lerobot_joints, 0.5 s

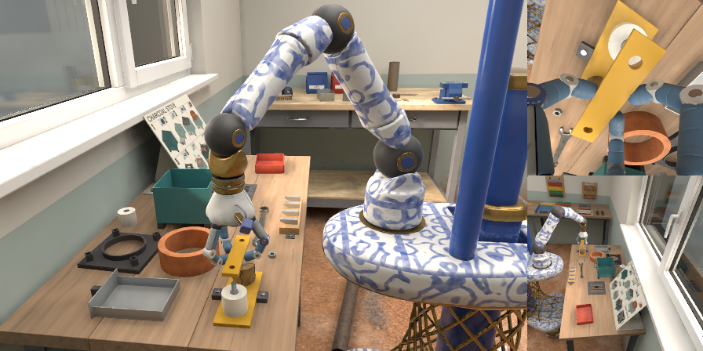R joints -13 27 32 105 -18 53 53, 409 276 94, 0 0 -100, 100 0 0, 32, tips 0 -29 133, 18 12 131, -18 12 131. Torso joints 514. Base. Camera 251 930 523, 13 -92 -36, -99 -13 -2
{"j1.pos": -13.1, "j2.pos": 26.8, "j3.pos": 32.0, "j4.pos": 104.8, "j5.pos": -17.5, "j6.pos": 53.4, "j7.pos": 52.8, "grip.pos": 22, "thumb_x.pos": 0.0, "thumb_y.pos": -28.6, "thumb_z.pos": 133.4, "index_x.pos": 17.9, "index_y.pos": 12.3, "index_z.pos": 130.7, "middle_x.pos": -17.8, "middle_y.pos": 12.1, "middle_z.pos": 130.5, "t1.pos": 514.0, "forward.pos": 0.0, "left.pos": 0.0, "turn_left.pos": 0.0}

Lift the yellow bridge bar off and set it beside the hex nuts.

{"j1.pos": -13.0, "j2.pos": 26.8, "j3.pos": 32.0, "j4.pos": 104.8, "j5.pos": -17.5, "j6.pos": 53.4, "j7.pos": 52.7, "grip.pos": 11, "thumb_x.pos": 0.0, "thumb_y.pos": -19.8, "thumb_z.pos": 128.8, "index_x.pos": 13.1, "index_y.pos": 8.0, "index_z.pos": 127.7, "middle_x.pos": -13.7, "middle_y.pos": 8.1, "middle_z.pos": 127.5, "t1.pos": 514.1, "forward.pos": 0.0, "left.pos": 0.2, "turn_left.pos": 0.0}
